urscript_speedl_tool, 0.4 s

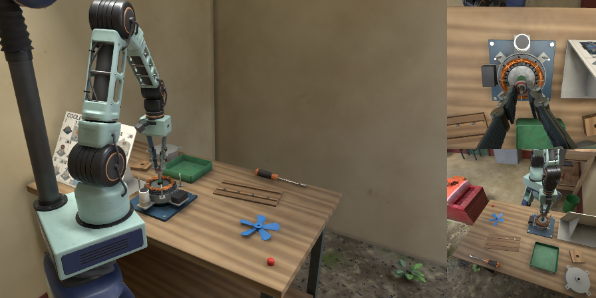R -240 578 1219, 0 100 0, -96 0 27, 21. Base. Camera 742, 0 39 92, 100 0 0

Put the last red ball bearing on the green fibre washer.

speedl(in_tool([0.000, 0.000, 0.021, 0.00, 0.00, 0.00]), a=5)
rq_move(217)
set_base([0.000, 0.000, 0.000])
